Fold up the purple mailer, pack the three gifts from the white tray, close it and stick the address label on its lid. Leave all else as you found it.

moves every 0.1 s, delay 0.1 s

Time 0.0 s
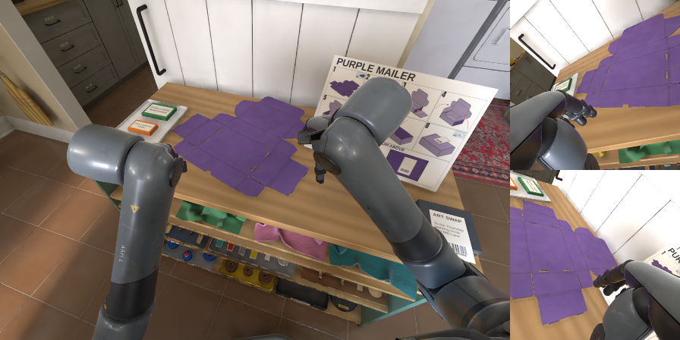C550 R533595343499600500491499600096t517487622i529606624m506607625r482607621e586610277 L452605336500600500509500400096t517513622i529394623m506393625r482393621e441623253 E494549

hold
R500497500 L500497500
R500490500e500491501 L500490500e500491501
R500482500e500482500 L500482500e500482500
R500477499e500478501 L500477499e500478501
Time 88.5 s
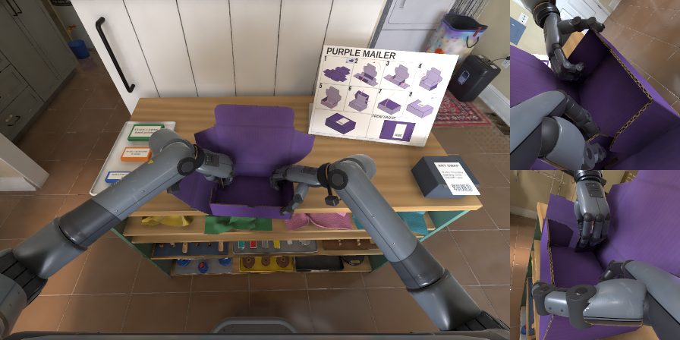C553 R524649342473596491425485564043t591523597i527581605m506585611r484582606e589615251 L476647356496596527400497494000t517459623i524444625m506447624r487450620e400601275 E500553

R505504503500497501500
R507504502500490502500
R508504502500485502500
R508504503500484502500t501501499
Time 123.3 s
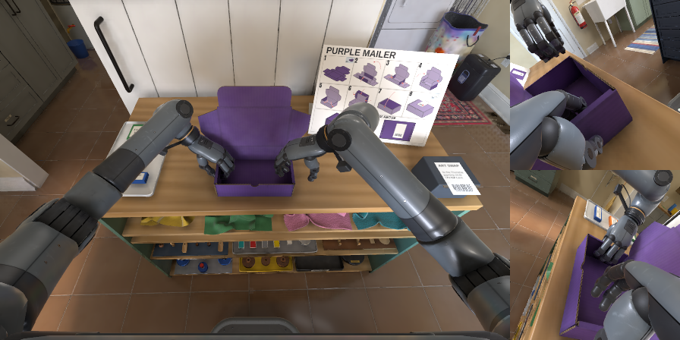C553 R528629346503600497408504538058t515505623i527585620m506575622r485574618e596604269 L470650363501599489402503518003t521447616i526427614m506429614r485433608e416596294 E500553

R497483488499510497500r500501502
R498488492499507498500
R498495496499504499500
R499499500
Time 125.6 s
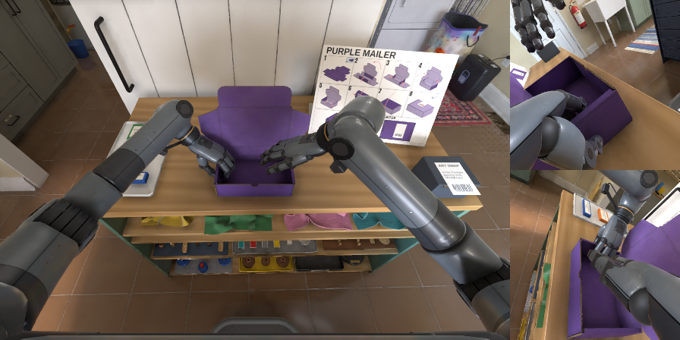C553 R527622341506600494414508551027t563600576i533638601m506650604r479637604e597604268 L470650363501599489402503518003t521447616i526427614m506429614r485433608e416596294 E500553

R494500498499501498500t497502499r499506494
R485500493497503495500m500501499
R473500489496505491500t500500499m500502498r500502498
R463500485495507489500t501500500r500501499e474502525
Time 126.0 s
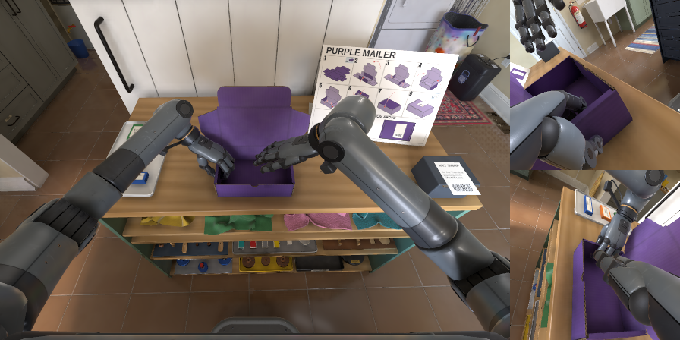C553 R523622339511599491416514553029t559603574i533643597m506653601r478643598e595604270 L470650363501599489402503518003t521447616i526427614m506429614r485433608e416596294 E500553

R457500482494508490500t499500500
R455501482495508493500
R455505487497507496500
R455510493498507498500
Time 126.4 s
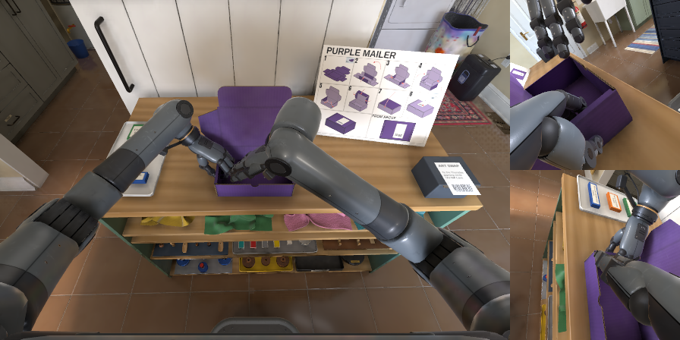C553 R504622331523596481426529561029t558603574i533643596m506654601r478644597e583605281 L470650363501599489402503518003t521447616i526427614m506429614r485433608e416596294 E500553

R460512497499506499500
R469510500500504500500
R481507501500502500500
R493503501
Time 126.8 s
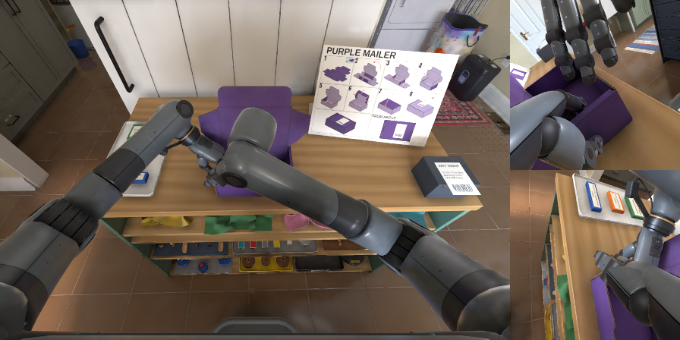C553 R489626330523595478432532566029t558603574i533643596m506654601r478644597e570606286 L470650363501599489402503518003t521447616i526427614m506429614r485433608e416596294 E500553

R499501500
hold
hold
R504502503500497501500
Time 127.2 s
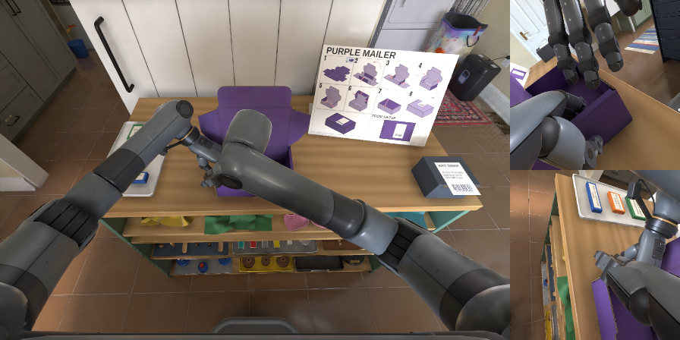C553 R488627330523595478432532566029t558603574i533643596m506654601r478644597e569606287 L470650363501599489402503518003t521447616i526427614m506429614r485433608e416596294 E500553

R507504506500494501500
R510505507500491500500
R511506508500489500500
R510505507500490500500
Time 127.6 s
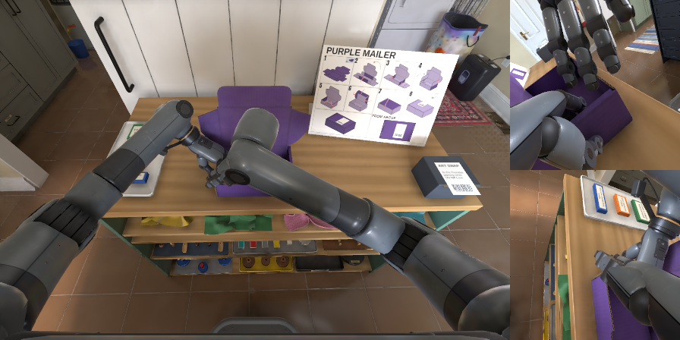C553 R491628332525595481425531558029t558603574i533643596m506654601r478644597e571605287 L470650363501599489402503518003t521447616i526427614m506429614r485433608e416596294 E500553

R508504506500493500500
R504506504500496500500
R501508501
R502509500
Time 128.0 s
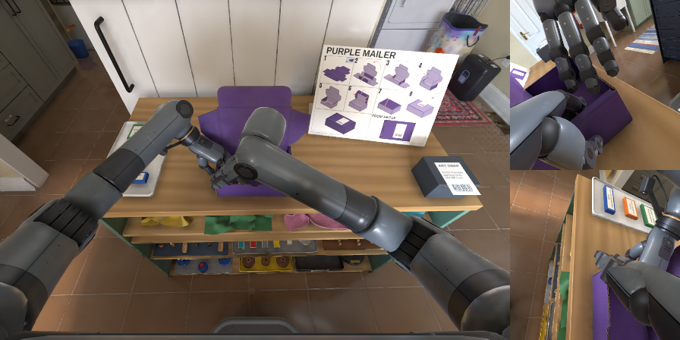C553 R494631334526595483420531551029t558603574i533643596m506654601r478643598e574604287 L470650363501599489402503518003t521447616i526427614m506429614r485433608e416596294 E500553

R504510501
R505511501
R506511502m500499501
R505509502m500499501
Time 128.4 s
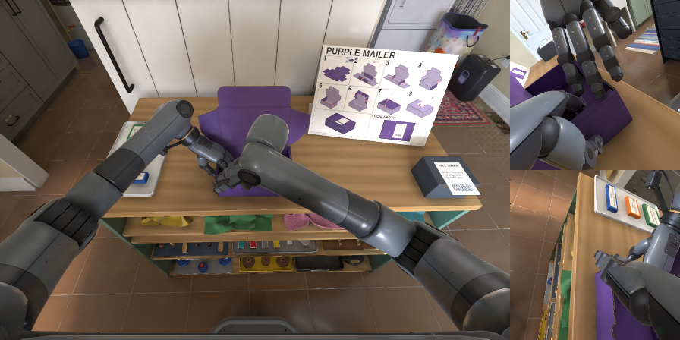C553 R495634334525596485419530551029t558603574i533643596m506655600r478643598e576605285 L470650363501599488402503518003t521447616i526427614m506429614r485433608e416596294 E500553

hold
R501505502m500498502
Rm500499500
Rm500498502
R502508502m500499500 L500506500
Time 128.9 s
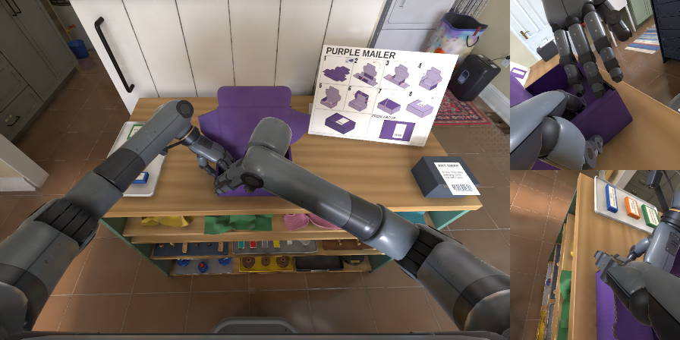C553 R496635334524596486418528551029t558603574i533643596m506654600r478643598e577606284 L470650363501599488402503517003t521447616i526427614m506429614r485433608e416596294 E500553

R502510502m500498501r500502498 L500509500
R503512502m500499500 L500511500
R503514503m500497501 L500514500
R503514503m500499499r500503497 L500516500
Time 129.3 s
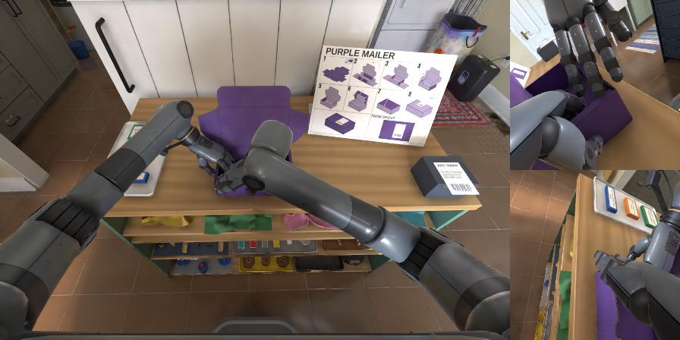C553 R496636335523597487418526551029t558603574i533643596m506655599r478643598e578606284 L470651364502599489402503517003t521447616i526427614m506429613r485433608e417596296 E500553

R503514504m500498500 L500517500
R502514505m500494505
R502514505m500493508 L501518500
R501515505m500489512 L501518500
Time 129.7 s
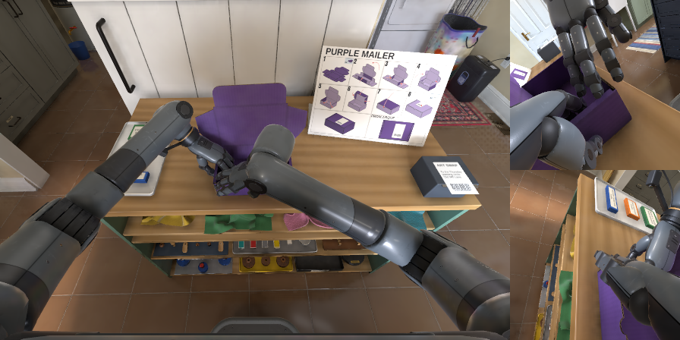C553 R496638335521597488418524551031t558603574i533643596m506659591r478645596e579607283 L469651365502599490402504518003t521448615i526427614m506429613r485433607e417596296 E500553

R501515506m500491511 L500518500
R501516506m500490513 L501519500
R502516506m500490514r500500499
Rm500489515
